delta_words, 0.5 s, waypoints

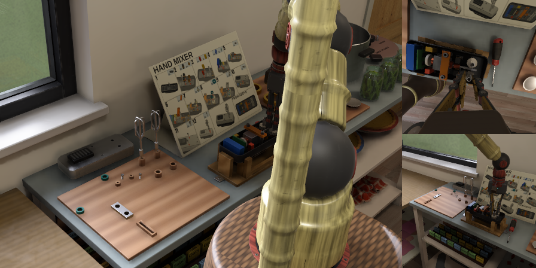R 270 908 1475, -1 100 0, 51 0 86, 17. Base. Camera 1038, 2 55 84, 100 -5 0

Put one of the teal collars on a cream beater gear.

R left 58 up 41 near 19 open 20 B500500500
